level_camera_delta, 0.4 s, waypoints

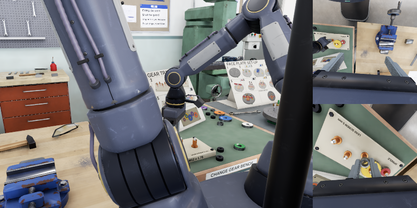R 68 366 796, 0 100 0, -39 0 -92, 25. L -160 32 624, 0 100 0, -90 0 -45, 110. Base. Camera 449, 0 29 96, 100 -1 0

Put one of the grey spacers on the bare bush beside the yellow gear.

R501502501500496500475 L500500500 B500500500
